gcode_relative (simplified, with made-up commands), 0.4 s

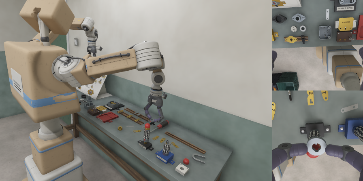R 363 -441 150, 0 0 -100, -11 -99 0, 24, tips 0 -22 130, 0 19 130. L 400 203 327, 0 0 -100, 0 -100 0, 126, tips 0 75 146, 0 -74 147. Base. Camera -272 -892 569, 70 64 -32, 69 -72 7

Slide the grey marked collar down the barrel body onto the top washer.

T1 G91 G1 X-0.2 Y-0.2 Z0.0 A0.0 B0.0 C0.0 S9.9
T2 G91 G1 X-0.3 Y-0.2 Z0.1
M100 (base) -13.9 -77.0 0.0
